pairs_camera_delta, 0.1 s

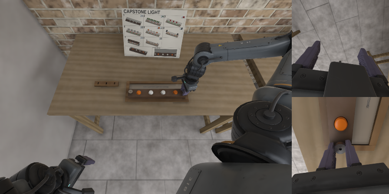R 234 -36 769, 0 45 89, -20 -88 44, 26. L -216 263 413, 0 45 89, 45 -80 40, 94. Base. Head -52 63. Camera 1565, 0 -45 -89

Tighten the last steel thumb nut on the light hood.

R: position x=+0 y=+0 z=+0 rotation rx=+0.0 ry=+6.7 rz=+13.3 grip=-26 | L: position x=+0 y=+0 z=+0 | base forward=+0 left=+0 turn_left=+0.0 | head pan=+0.1 tilt=+0.0
